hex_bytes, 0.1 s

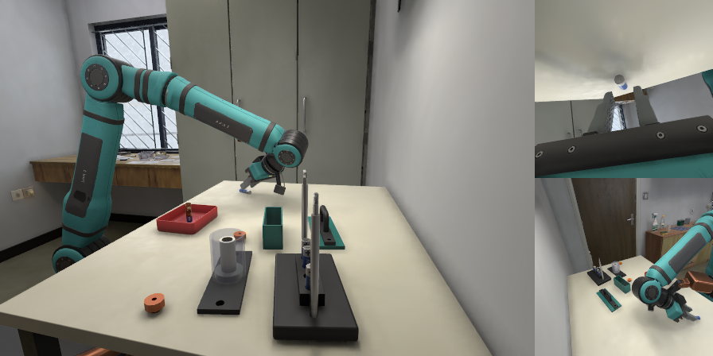R -67 217 887, -59 59 56, -69 0 -73, 29. Camera 1090, 0 22 98, 100 2 0

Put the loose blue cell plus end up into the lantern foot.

8297FF82C800800800BB8
